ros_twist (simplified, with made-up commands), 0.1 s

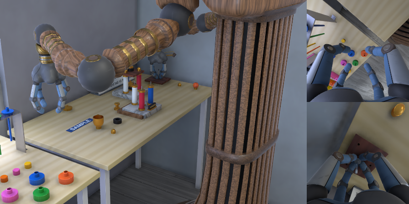R 809 -582 36, 1 -12 -99, 11 99 -12, 16, tips 0 -18 178, 18 0 178, 0 18 177, -18 0 178. L 446 560 268, 0 0 -100, 0 -100 0, 69, tips 0 45 179, 44 0 179, 0 -44 179, -44 0 179. Base. Camera -778 1442 874, 58 -72 -37, -77 -63 2

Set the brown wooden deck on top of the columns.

right_twist: {linear: {x: -0.003, y: 0.004, z: 0.175}, angular: {x: 0.02, y: -0.03, z: -0.05}}
right_gripper: {position: 0.001}
right_thumb: {thumb_x: 0.000, thumb_y: 0.027, thumb_z: -0.016}
right_index: {index_x: -0.031, index_y: 0.001, index_z: -0.030}
right_middle: {middle_x: -0.001, middle_y: -0.035, middle_z: -0.030}
right_ring: {ring_x: 0.035, ring_y: 0.004, ring_z: -0.030}
left_twist: {linear: {x: 0.000, y: 0.000, z: 0.000}, angular: {x: 0.00, y: 0.00, z: 0.00}}
left_gripper: {position: 0.070}
left_thumb: {thumb_x: 0.000, thumb_y: 0.000, thumb_z: 0.000}
left_index: {index_x: 0.000, index_y: 0.000, index_z: 0.000}
left_middle: {middle_x: 0.000, middle_y: 0.000, middle_z: 0.000}
left_ring: {ring_x: 0.000, ring_y: 0.000, ring_z: 0.000}
cmd_vel: {linear: {x: 0.000, y: 0.000}, angular: {z: 0.00}}
